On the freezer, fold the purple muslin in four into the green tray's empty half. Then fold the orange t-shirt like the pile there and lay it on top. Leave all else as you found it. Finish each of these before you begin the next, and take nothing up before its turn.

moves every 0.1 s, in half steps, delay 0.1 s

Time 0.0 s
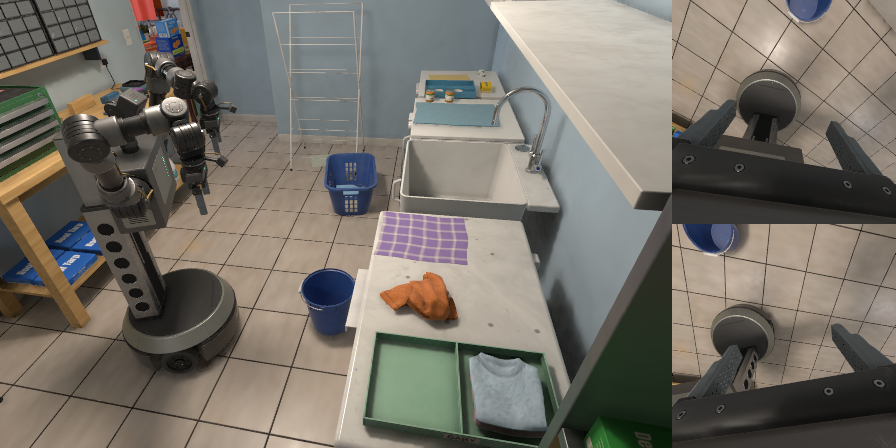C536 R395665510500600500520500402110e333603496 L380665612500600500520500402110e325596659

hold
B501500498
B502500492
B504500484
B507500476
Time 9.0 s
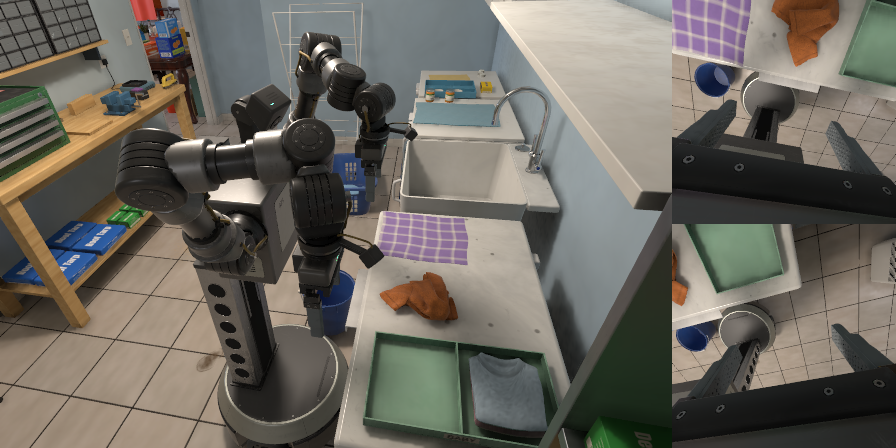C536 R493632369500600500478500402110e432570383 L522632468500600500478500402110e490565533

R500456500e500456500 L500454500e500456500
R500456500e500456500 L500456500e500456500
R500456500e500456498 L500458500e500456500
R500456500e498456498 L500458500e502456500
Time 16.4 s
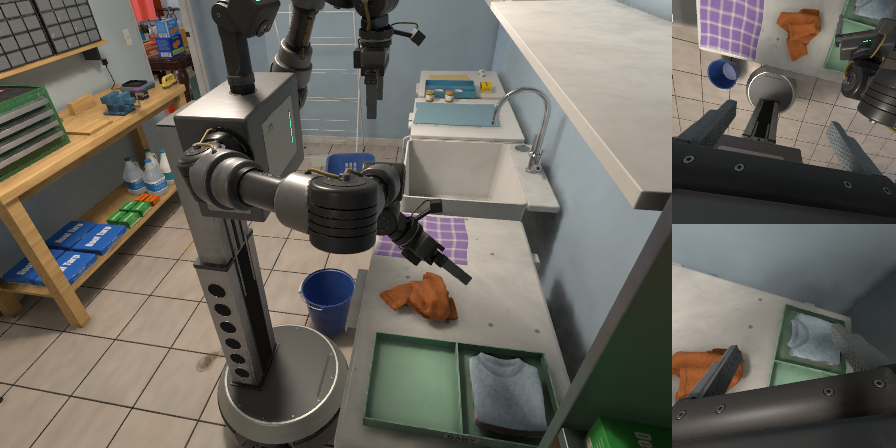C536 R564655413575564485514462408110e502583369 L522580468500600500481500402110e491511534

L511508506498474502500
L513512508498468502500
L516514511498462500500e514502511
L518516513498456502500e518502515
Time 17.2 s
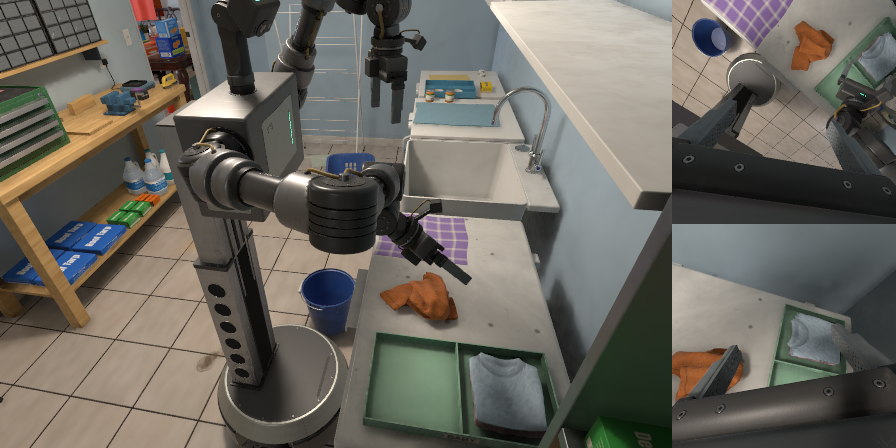C536 R563655413575564485514462408110e502583369 L528586472498600497534497406110e499513538

L528528523499430504500e537512521
L528530523499426504500e535514522
L528534527499422504500e538516527
L529536530499418504500e542520528
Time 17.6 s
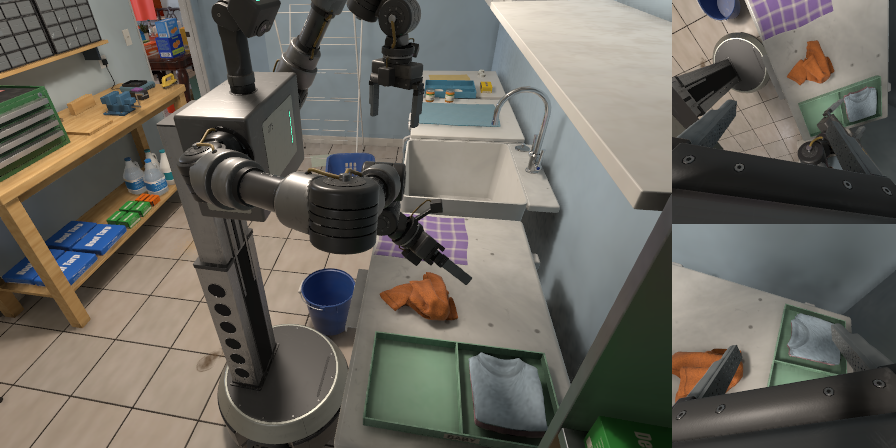C536 R564655413575564485514462408110e502583369 L534592476497600495574499433110e507516542

L531538532501414504500e543520530
L531542532501412506500e544524528
L529544533501412506500e541526530
L528544535501410504500e541528532
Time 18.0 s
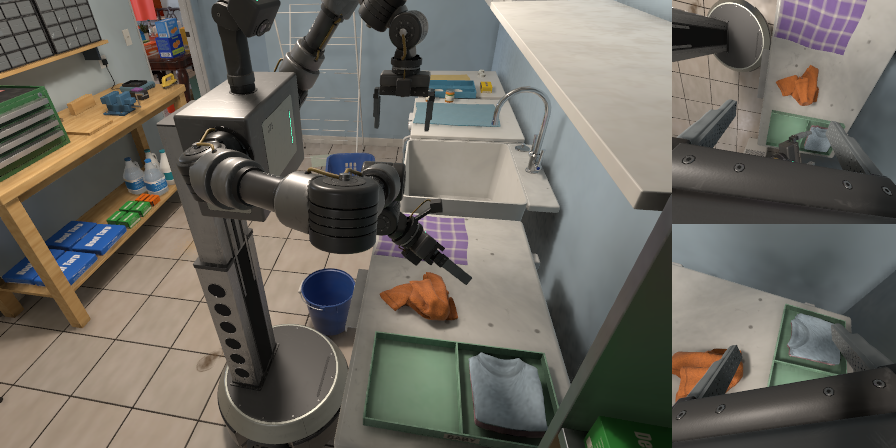C536 R564655413575564485514462408110e502583369 L540600483497600494599502486110e515520548

L526544537503410505500e541528532
L524546539503408505500e541530532
L523548541503406507500e539532533
L523548541503406505500
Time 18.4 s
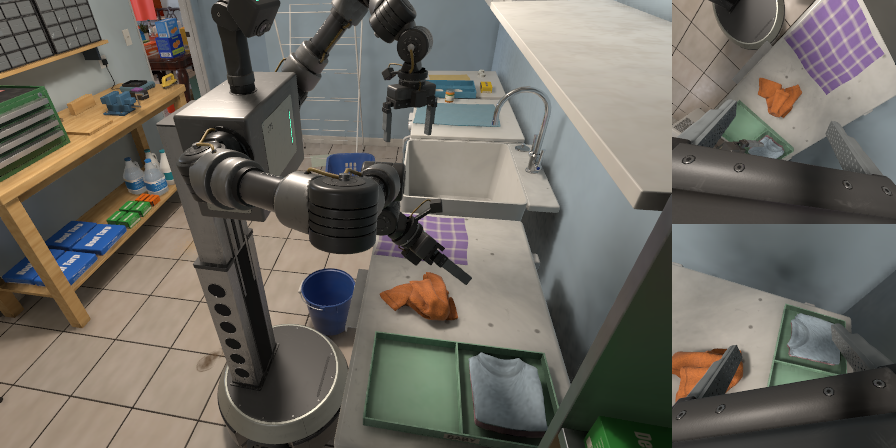C536 R564655413575564485514462408110e502583369 L545609490497600494588505546110e524526554

L523548541503408505500
L519548542503410505500
L517548542503414505500
L513546541506416503500
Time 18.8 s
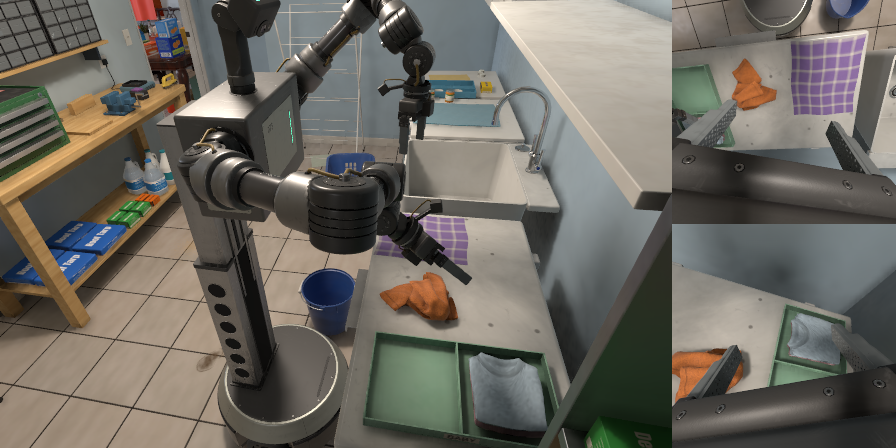C536 R564655413575564485514462408110e502583369 L550619498498600494544506590110e531533561

L511546539506418503500
L511544539504422503500
L510542538504424503500
L508540538504428501500
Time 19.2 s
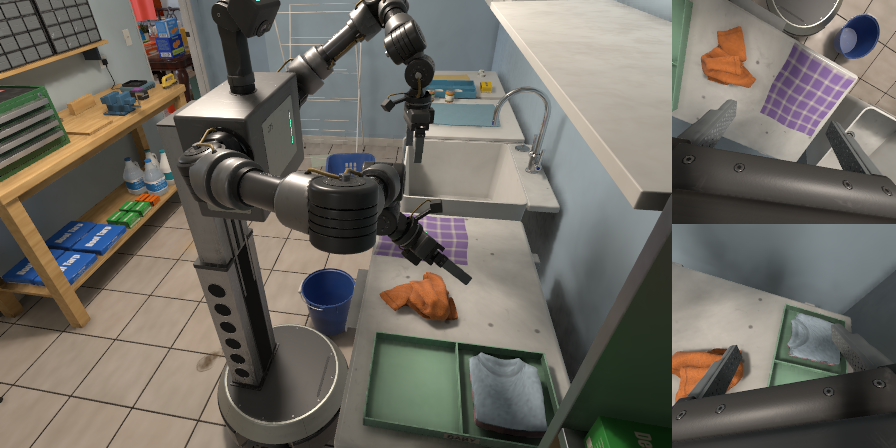C536 R564655413575564485514462408110e502583369 L552628506498600496490504599110e537541567

L506538536504432501500
L504534533504438501500
L505532531504444501500
L503528527502450500500
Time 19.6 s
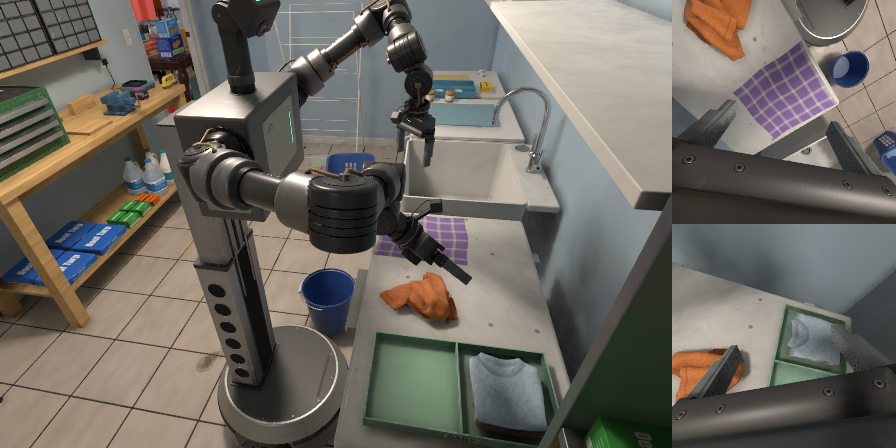C536 R564655414575564485514462408110e502583369 L554635513499600498447501585110e541547572

L502526525502454498500
L500522522502458498500
L500520520502466500500
L501514516502472500500
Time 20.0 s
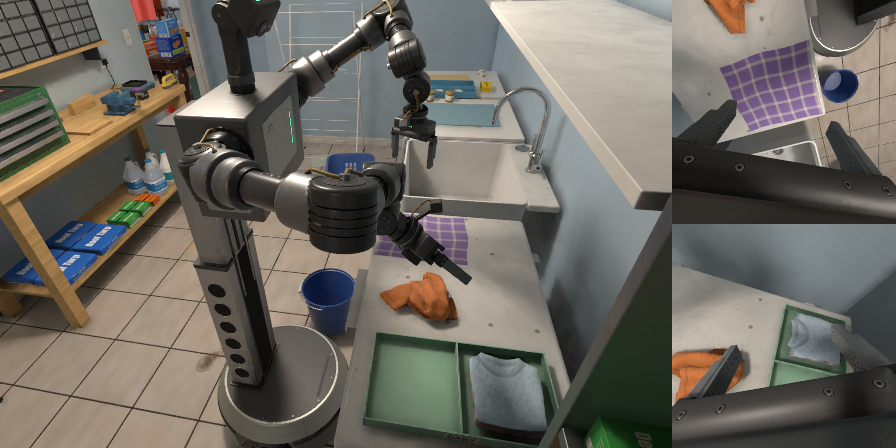C536 R564655413575564485514462408110e502583369 L554640517500600499426501567110e543551576

L500512512502478500500
L501510508502484500500
L499506506500490500500
hold
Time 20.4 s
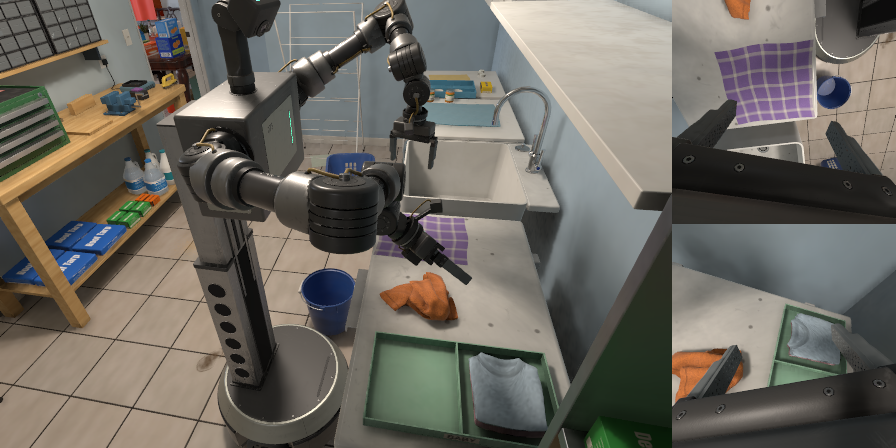C536 R564655413575564485514462408110e502583369 L554643520500600500415500553110e544553577

hold
hold
B500500503
B500500513
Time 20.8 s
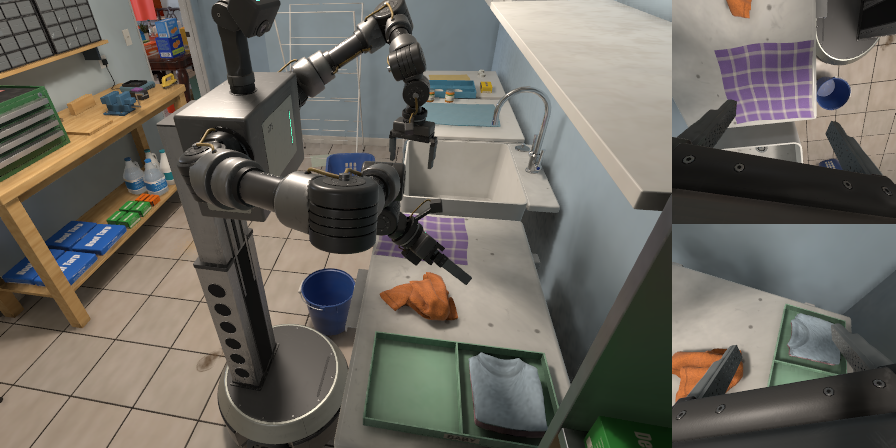C536 R564655414575564485514462408110e502583369 L554643520500600500415500552110e544554578

B500500530
R501498504 L501500504 B500500546
R503498509498498500500 B500500558
L501500508 B500500566
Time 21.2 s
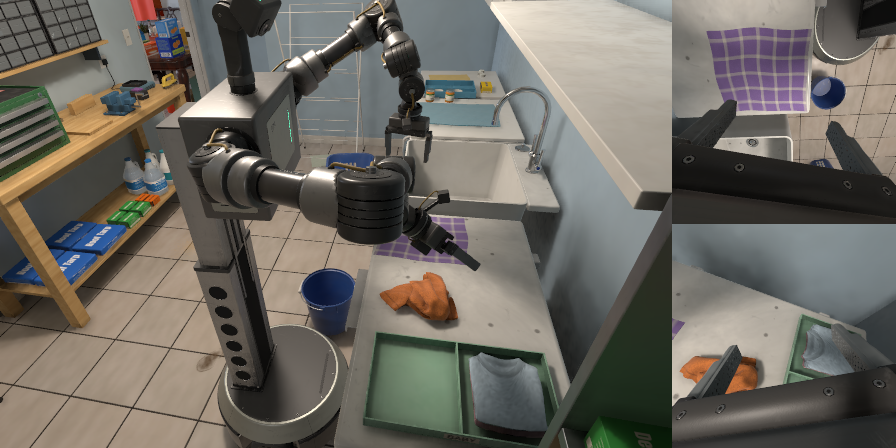C536 R572655427576564493523462410110e513583375 L551643532500600500410500543110e537553587

B500500567
B500500564
R498500498 B500500556
R498500498 B500500543
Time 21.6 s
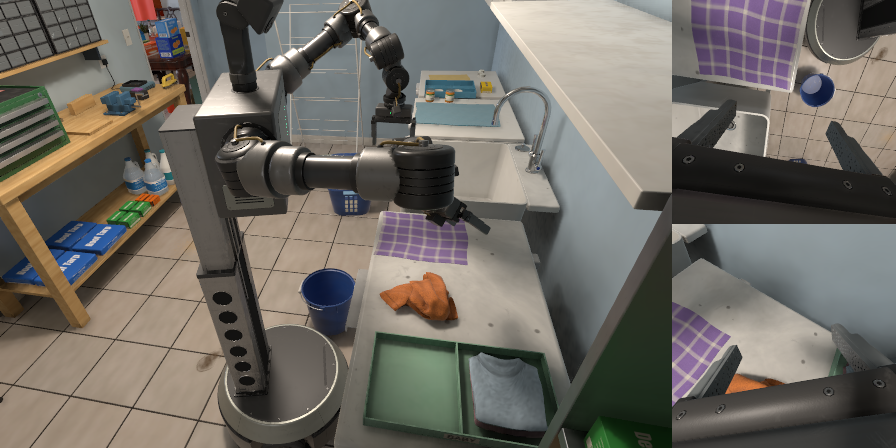C536 R584655457576564508541462417110e536583394 L543643556500600499403500525110e518553606

R498500498 B500500527
R499500496 L501500496
R499500492 L501500494
hold
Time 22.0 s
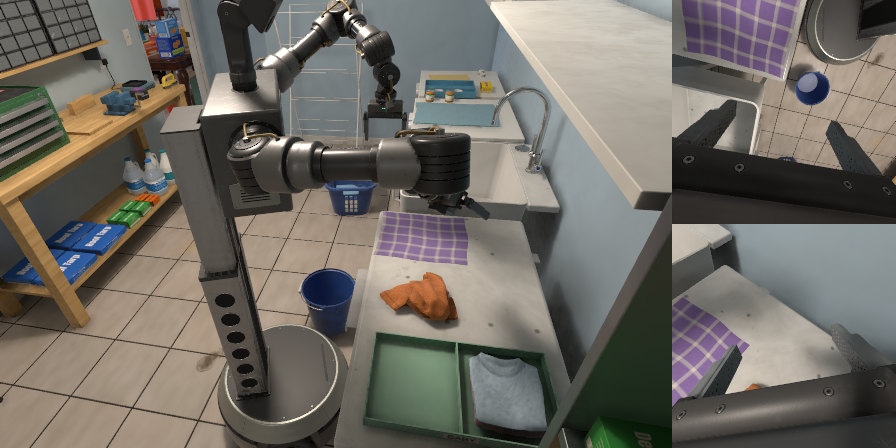C536 R586655468576564513546461420110e545583404 L538643564500600499402500518110e508553614

hold
hold
hold
R500500502 L500502502
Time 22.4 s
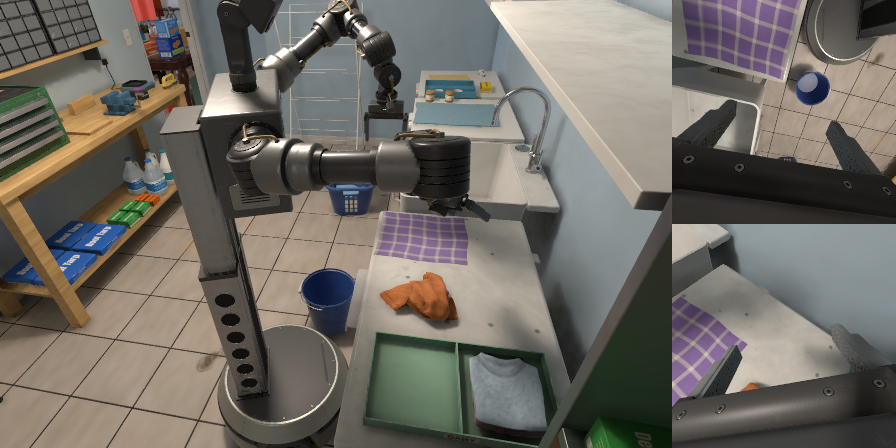C536 R586655467576564513546462420110e544583403 L539643563500600500402500518110e508554613

R500510500e500510500 L500510500e500510500
R500524498e500524500 L500524498e500524500
R500542498e500542500 L500540498e500540500
R500554500e500552500 L500552500e502550500
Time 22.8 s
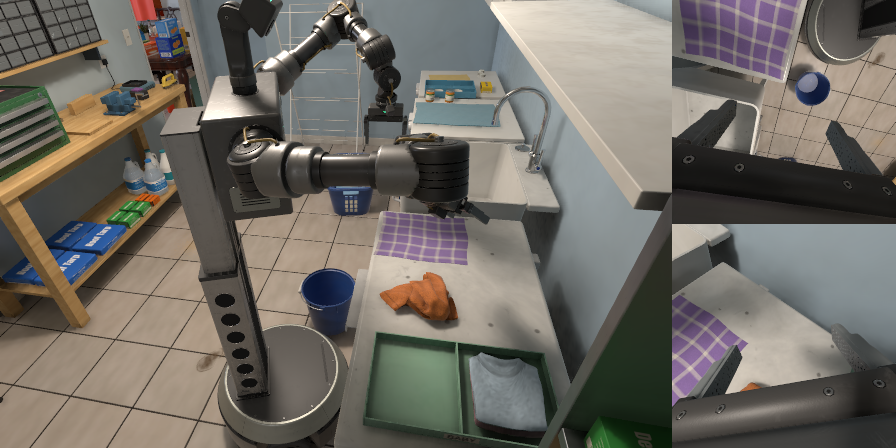C536 R586658467576564513546462420110e544585403 L539646563500600500402500518110e509556613

R500556502e500556500 L500556502e504554501
R500550500e500550500 L500552502e502550500
R500546500e500546500 L500546500e500546500
R500544498e500544500 L498544498e500544500
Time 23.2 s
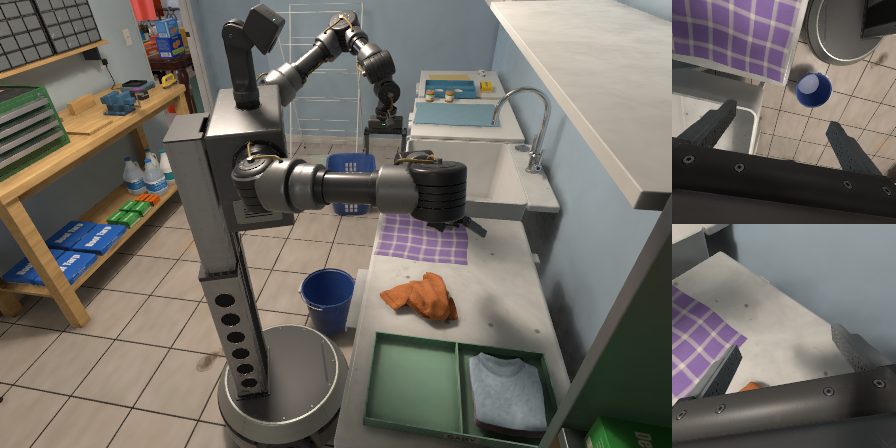C536 R586668467576564513546462420110e545596403 L539656563500600500402500518110e509566613

R498544500e500546500 L498544498e500544500
R500544500e500546500 L500544500e500546500
R500538500e500540500 L502538502e498542500
R500524500e498526502 L500524500e494530499
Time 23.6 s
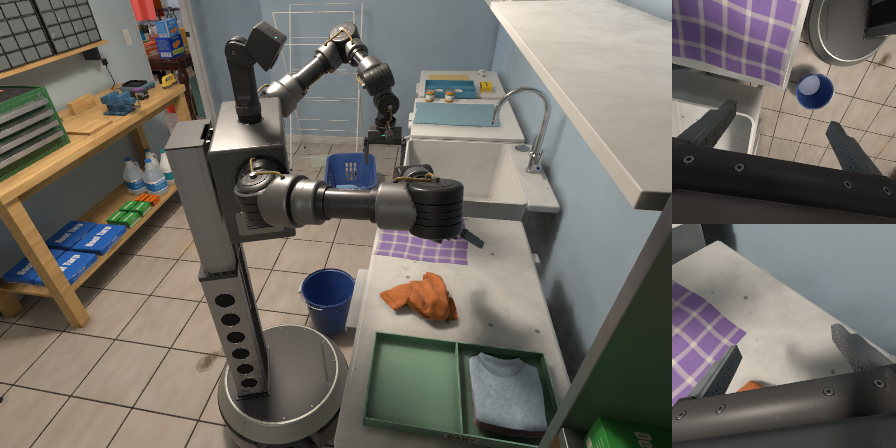C536 R586678467576564513546462420110e545605403 L539666563500600500402500518110e509575613

hold
L498500500
hold
hold
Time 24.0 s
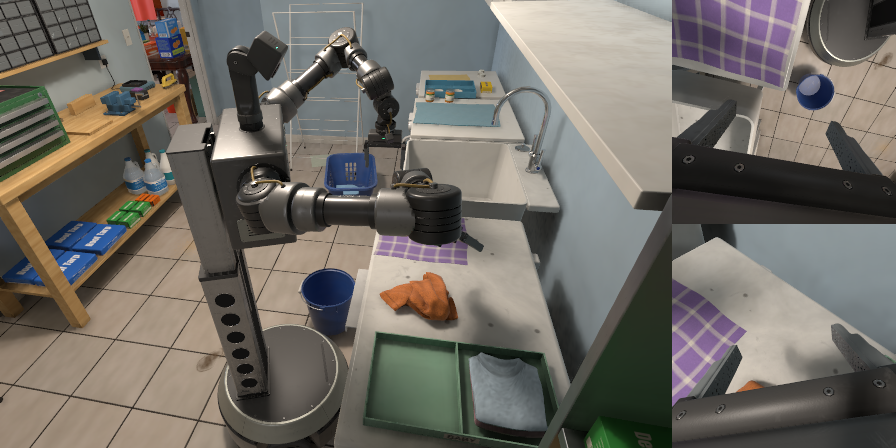C536 R586680467576564513546462420110e544608403 L539667563500600500402500518110e508578613

hold
R489504514492494509493e504478521 L520512491500500500492
R475506528487490518486e508454546 L540522483500500500484
R467508537484488524500e509450554 L551530478
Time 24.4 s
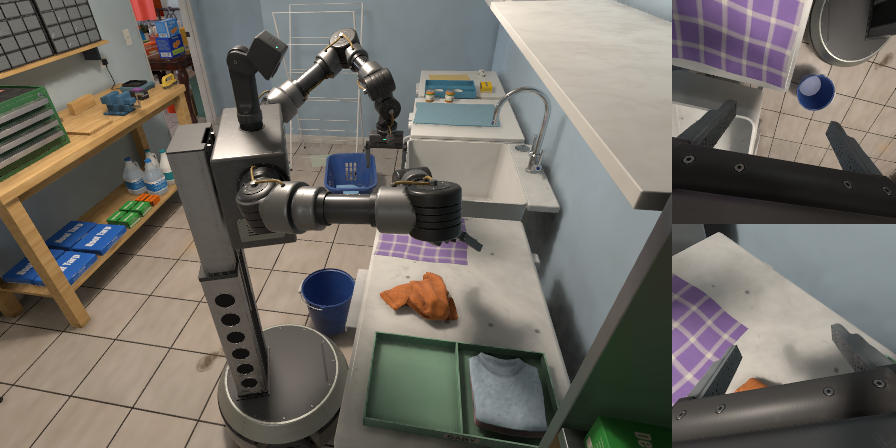C536 R584680468573567513550461422110e545607404 L541669562500600500402500518110e509579613

R469510537483488525482 L550532480500502500477
R471512536481486525500 L548532480
R471512536481486525493 L546532480500500498492
R471514536481488525500e507476554 L544534481500500498500
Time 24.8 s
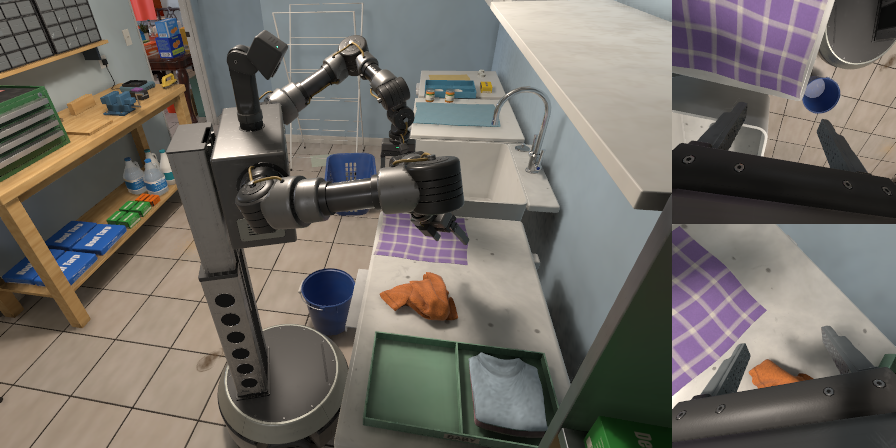C536 R578682475560580510562462432082e546600414 L551675558499600500402500519080e516583605

R473516538483488525493e502466557 L540536483500500500492
R475516538484488524500e502474559 L537538486
R477516537484486524493 L537540486500500500492
R478518535481486525500 L535540486
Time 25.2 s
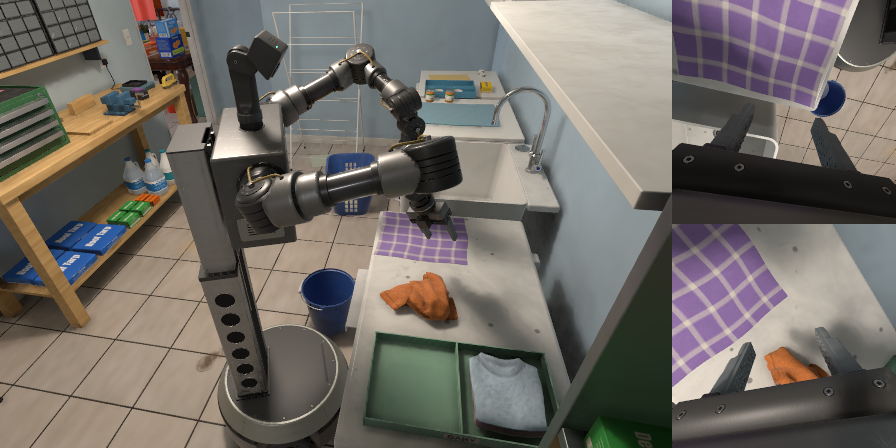C536 R574685482547588505572465441074e547595426 L558681555499600500402499519070e521589599

R478520535481486525493 L533540486500502498492
R479520537484488524500 L529542487
R481520539486486524492 L528542491500500498492
R482524544490482523500 L526542490
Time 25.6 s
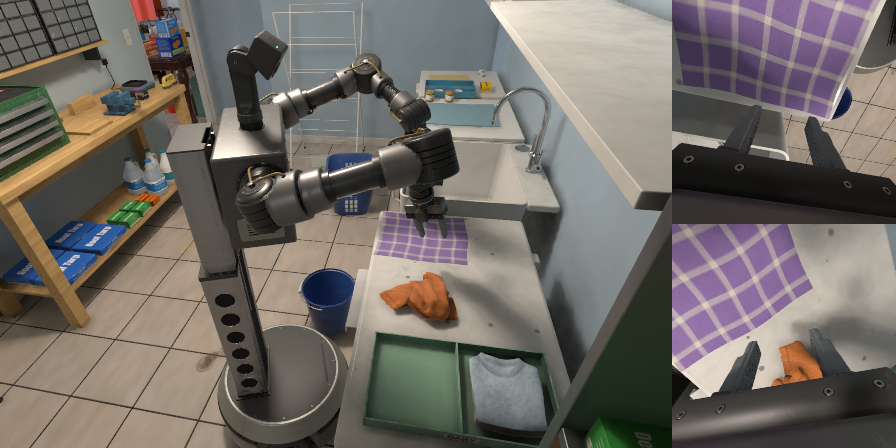C536 R569689490529596497584473453054e548596437 L565691552500600500402500520048e525595593

R483530548496480524493 L524542490500500500493
R485538550500478522500 L522544490
R487544552502478523493 L520546491
R488550547502478523500e504536537 L517548493
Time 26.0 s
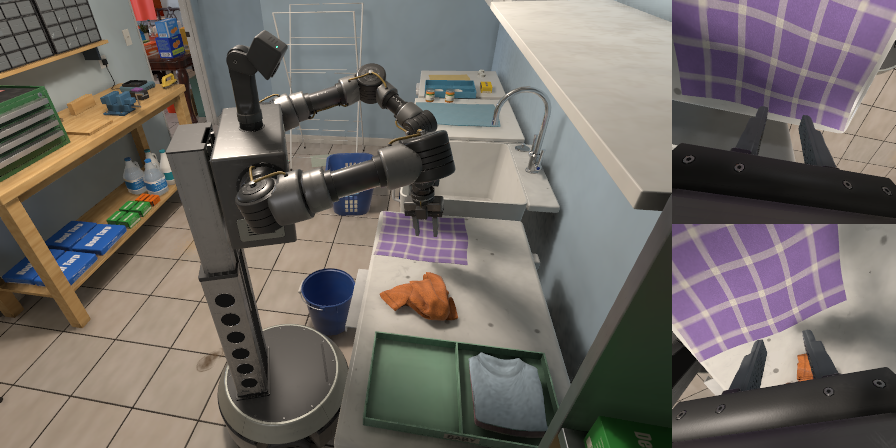C536 R566696500514599497593486466039e549600446 L570699550499600500402499520039e529602588

R489556539502478521500 L515550495500500498497
R492566523503484517500 L513552496
R495574507502490511500 L511550496e507530485
R498552500 L507532497500500500500
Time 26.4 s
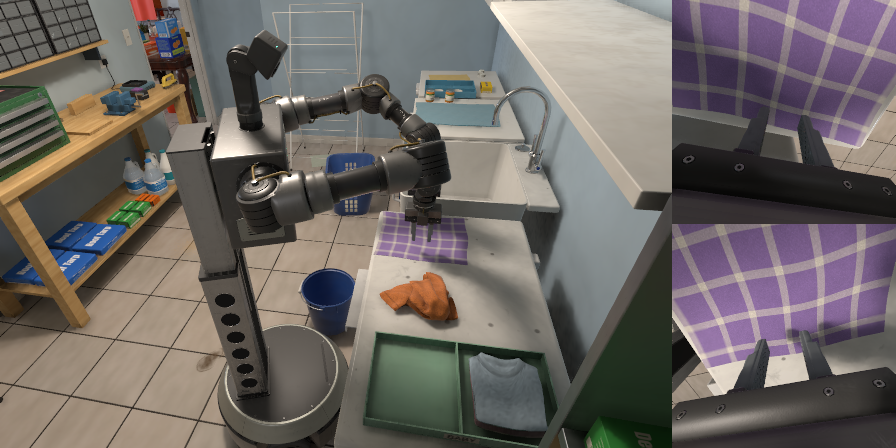C536 R564706506502600499598498478038e550609453 L573708549500600500402500520036e531610585

R500522500500498500497 L503514496
hold
R498498500
hold
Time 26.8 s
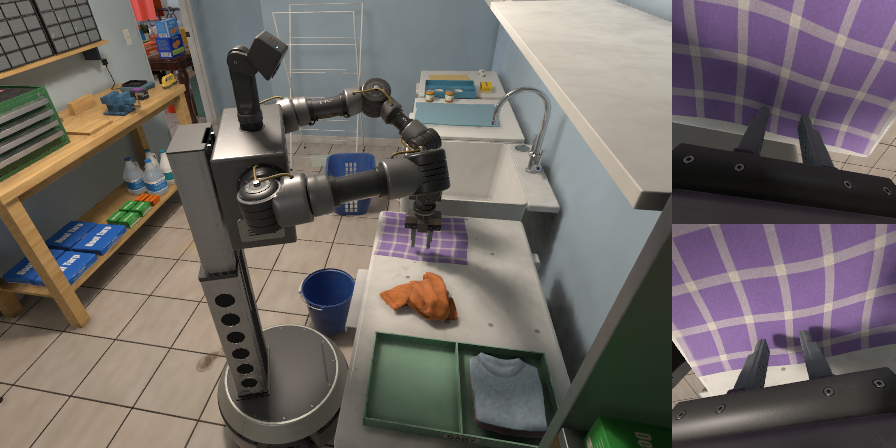C536 R564712506500600500598500480038e550614454 L574712549500600500402500520036e531613583

hold
hold
hold
hold
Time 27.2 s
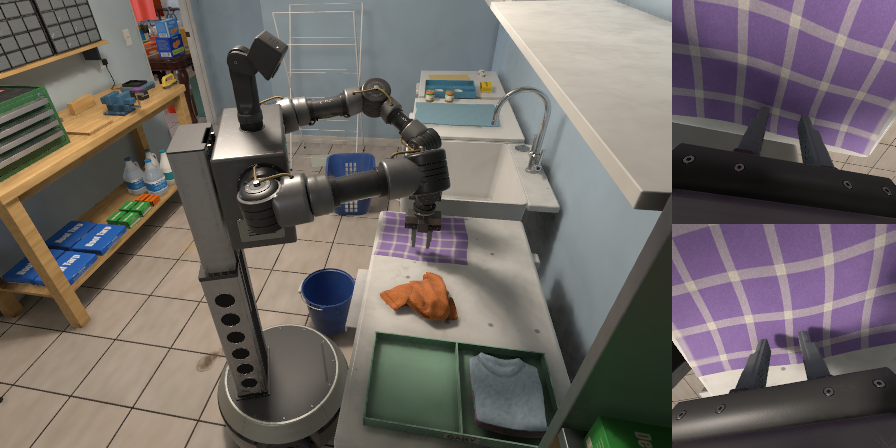C536 R564712506500600500598500480035e551614454 L574712549500600500402500520036e531612583

hold
R501506496 L500506500
R501512492 L502512500
R502516490 L504516499
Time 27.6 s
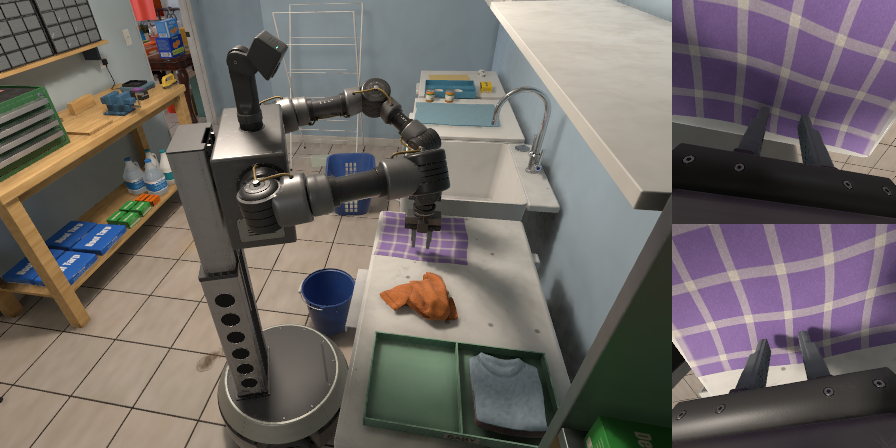C536 R564713506500600500598500480035e551614454 L574713549500600500402500520036e531613583

R502516490502500500500 L504514499498502500500
hold
hold
hold
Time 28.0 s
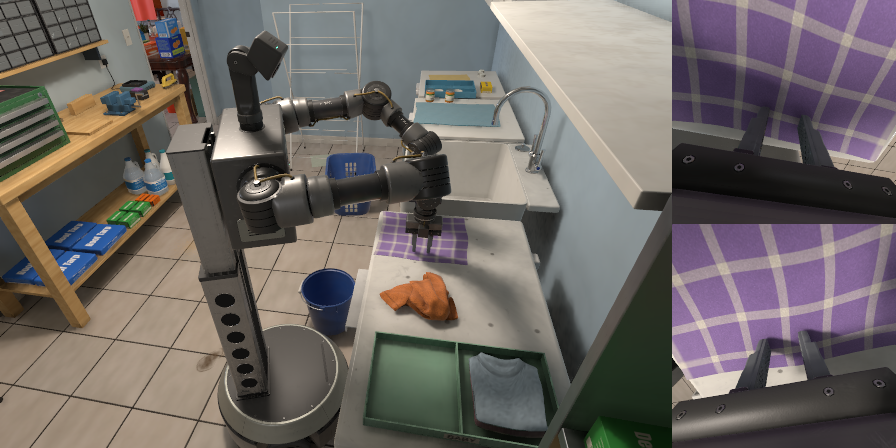C536 R565716504500600500598500480035e551616452 L574715549500600499402500521036e532615582

hold
hold
R500502500 L500502500
R500504500 L500504500
R498506500 L500506500
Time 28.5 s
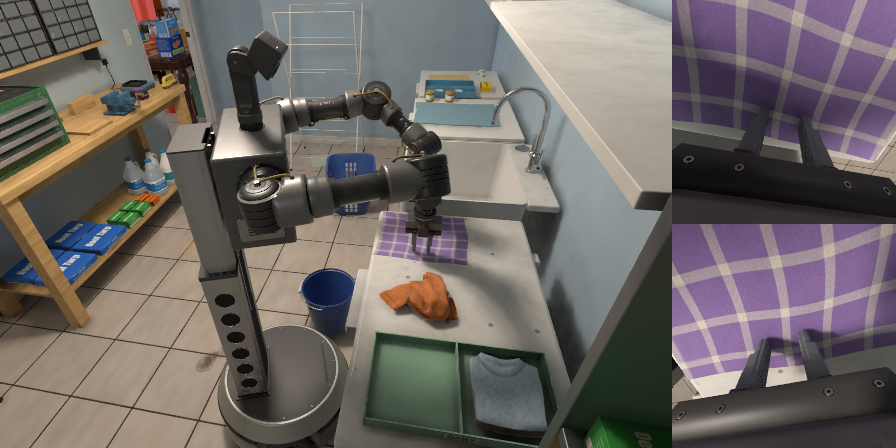C536 R565716504500600500598500480035e551616452 L574715549500600499402500521036e532615583

R498506500 L500506500
R500506500 L500506500
R500506500 L500506500
R500506500 L500506500
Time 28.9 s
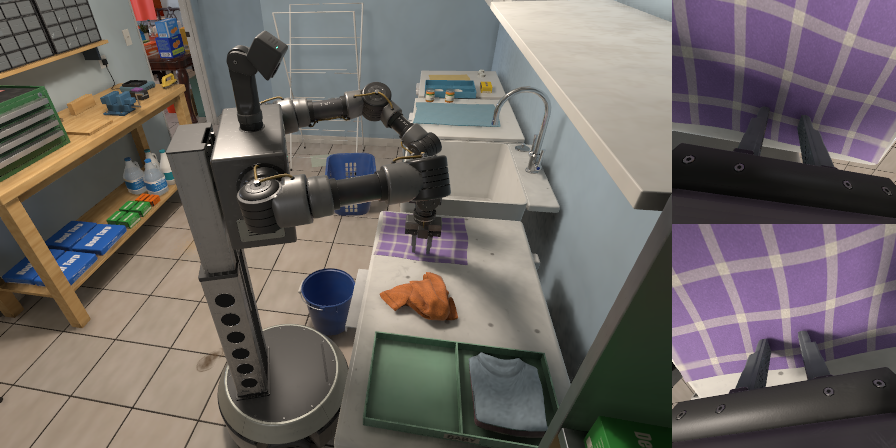C536 R564717504500600500598500480035e551617452 L574717549500600499402500521036e532616582

R498506500 L500506500
R500506500 L500506500
R500506500
L500506500
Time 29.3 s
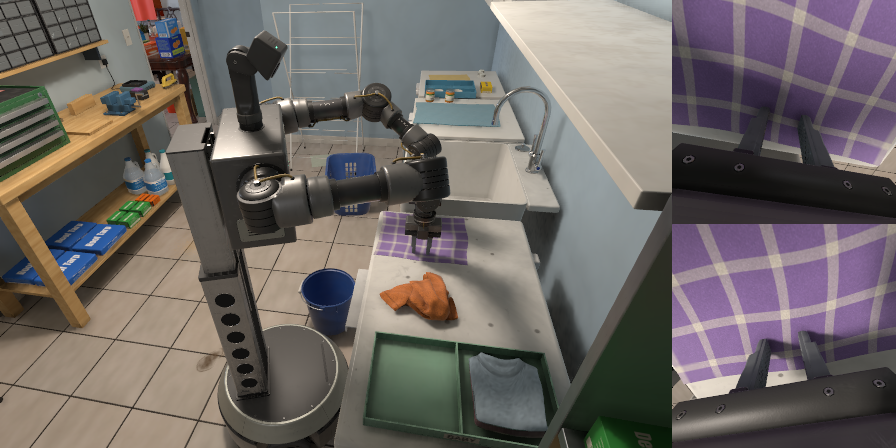C536 R564717504500600500598500480035e551618452 L574717549500600499402500521036e532617582

hold
R500506500500500500496 L500506500500500500494
hold
hold
hold
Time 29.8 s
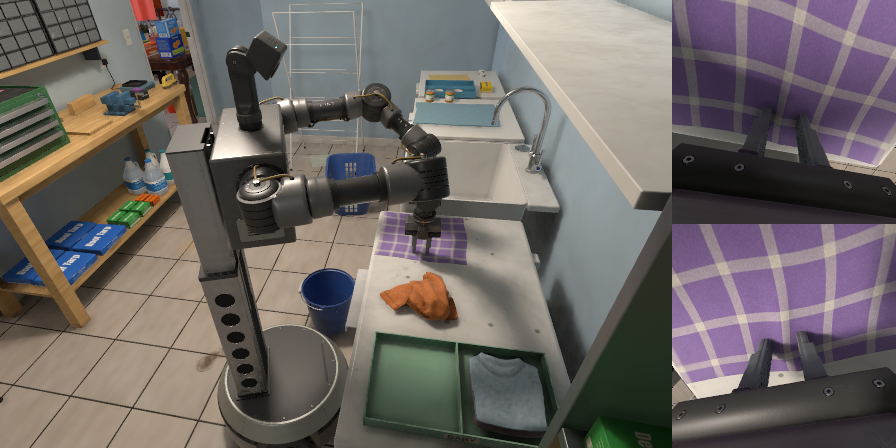C536 R564717504500600501598500480031e551618452 L574717549500600500402500521030e532617582

R500506500500500500495 L500506500500500500497
L500506500500500500497
hold
hold
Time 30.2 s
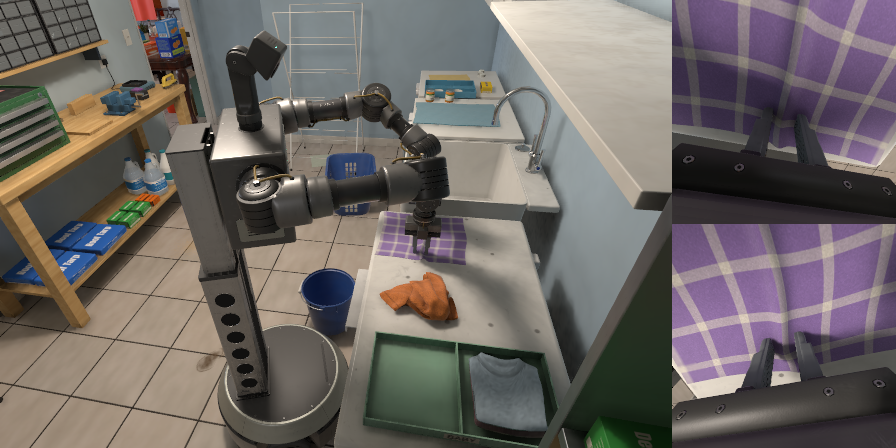C536 R564717504500600501598500480026e551618452 L574717549500600500402500521028e532617582

R502506500500500500497 L500506500500500500495
R502506500500500500497
hold
hold
hold
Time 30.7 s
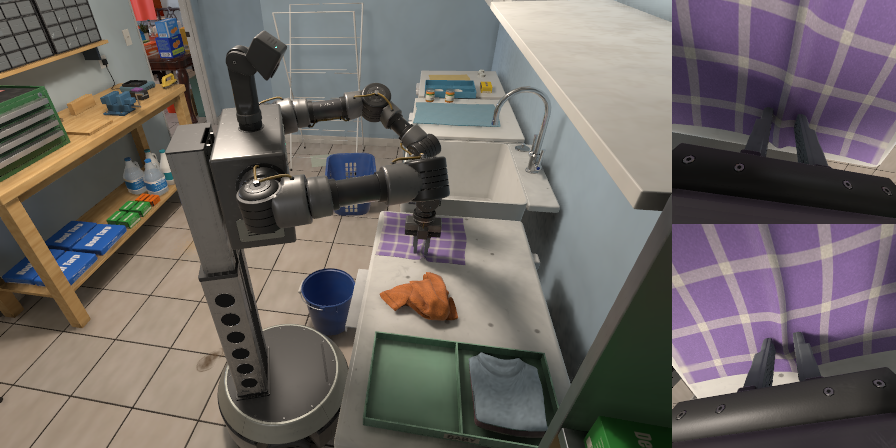C536 R564717504500600501598500480024e551618452 L574717549500600500402500521027e532617582

hold
hold
L502508500
R500506498500500500495 L502508500500500500496
L500506500
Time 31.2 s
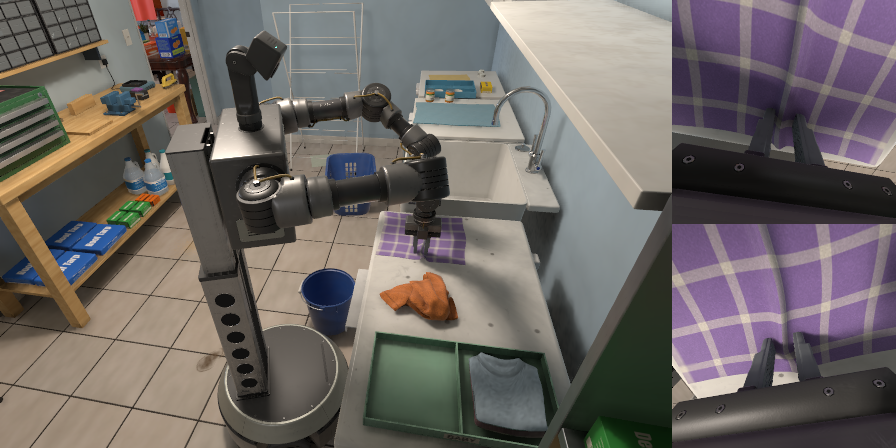C536 R564717504500600501598500480024e551618452 L574717549500600500402500521023e532617582

L500506500
hold
hold
hold
R502506500500500500496 L500506500500500502495
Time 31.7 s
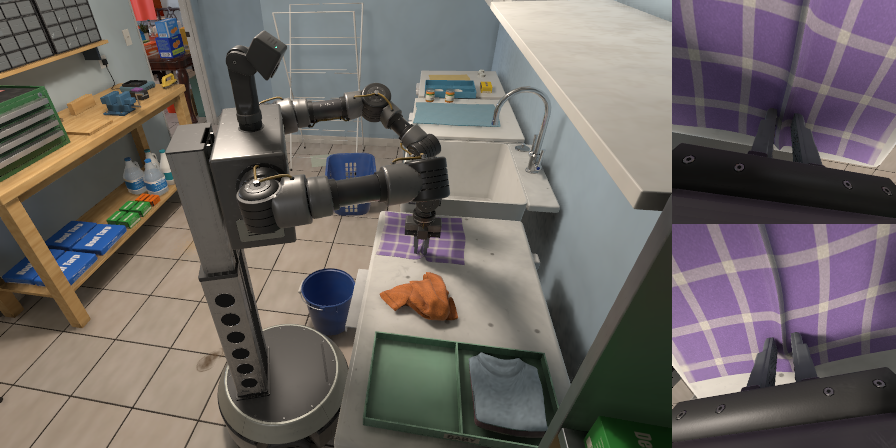C536 R564717504500600501598500480019e551618452 L574717549501600500402500521019e532616582

hold
L500508500
hold
hold
L502506500
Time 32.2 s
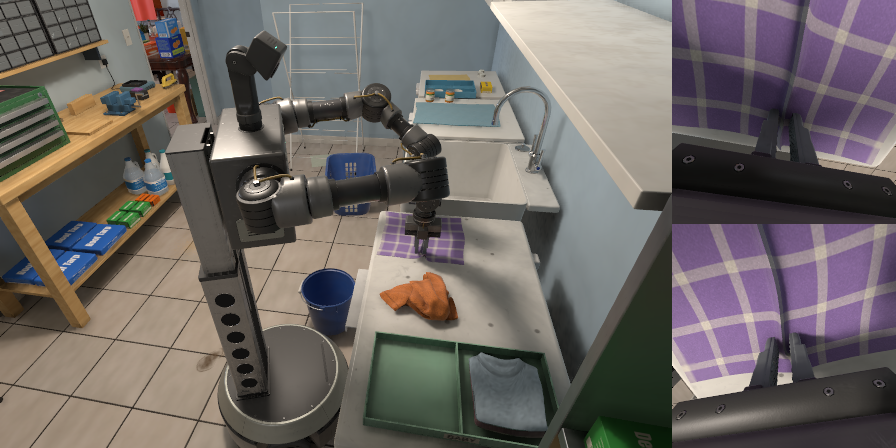C536 R564717504500600501598500480015e551618452 L574717549500600500402500521014e532617582

R502508500500500500495 L502506500500500500497
hold
R500506500
R500506498 L500508500
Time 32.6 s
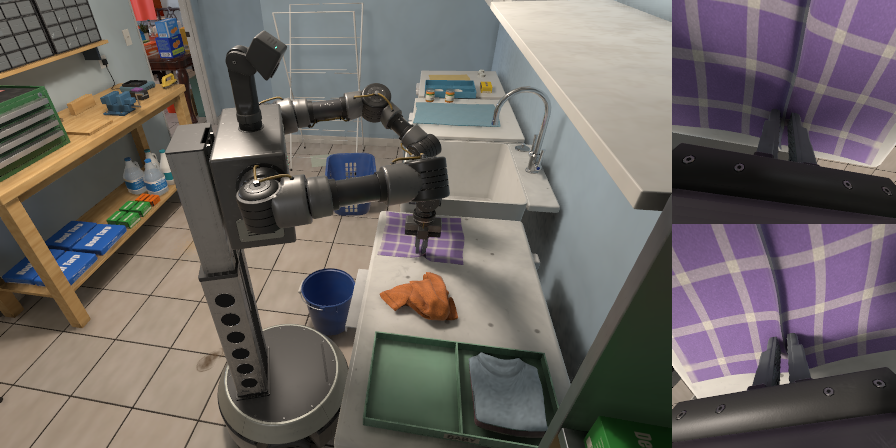C536 R564717504500600501598500480010e551618452 L574717549500600500402500521012e532617582

R500506498500500500497 L500508500498500500497
L500506500498500500504
R502506500500500502504
hold
